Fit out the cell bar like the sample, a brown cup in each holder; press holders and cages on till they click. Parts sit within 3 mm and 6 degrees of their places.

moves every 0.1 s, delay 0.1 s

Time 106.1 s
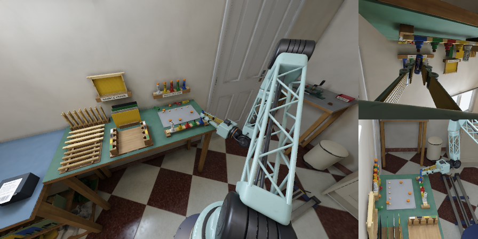C541 R551650434434501575426483435023e616533386

R502501502474500530500
R502501501473500530500
R501502501473501530500
R501502501473501530500
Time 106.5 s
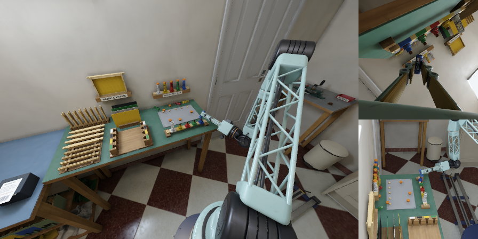C541 R552650434434500575446430453023e616533386

R501502501473500530500
R501502501474500530500
R500502500473500530500
R500502500473500530500
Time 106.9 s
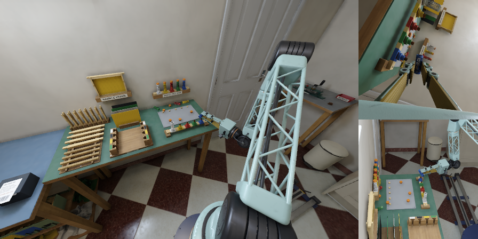C541 R552651435434500575487402488023e617534387

R500502500473500530500
R500503500473500530500
R499502499473500530500
R499502499473500531500
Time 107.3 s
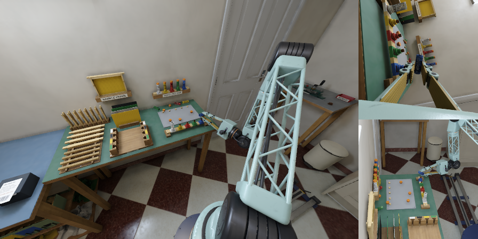C541 R552652434434500575537413533023e617535387

R498502499473500530500
R499502499473500530500
R499501498473500530500
R499501499474500530500
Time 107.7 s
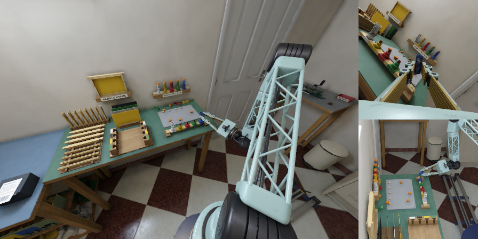C541 R552653434434500575566451557023e617536388

R498500499477500526500
R498500499482500520500
R499503499488500513500
R500511499
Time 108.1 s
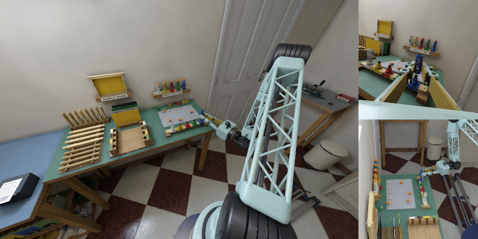C541 R551653434434500575575496566023e617537388

R501514499
R501512500
R500508500500500500500
R499506501499500500500
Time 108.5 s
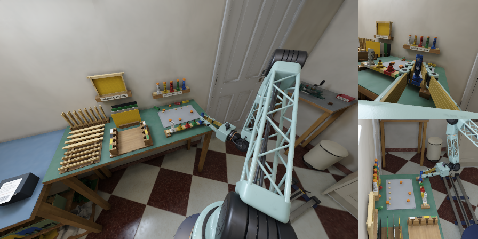C541 R551658433434500575575499566023e618542390

R499504501
R500505501
R500508500
R500510500
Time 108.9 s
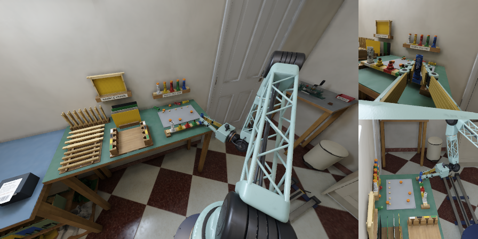C541 R551661434434500575575500566023e618545391

R500509500
R500509500
R499506500
R499501500
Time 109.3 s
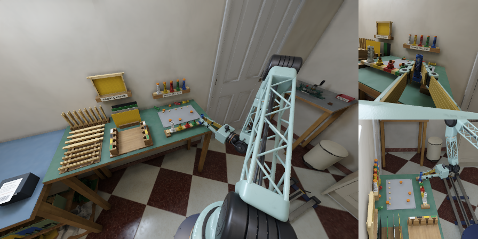C541 R551662434434498575575500566023e619548392

R499498500
hold
hold
hold
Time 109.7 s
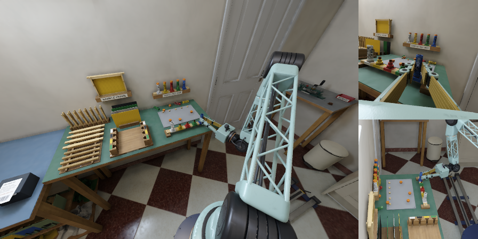C541 R551661434434501575575500566022e618545391

R500498500
hold
hold
R500498500501500501510
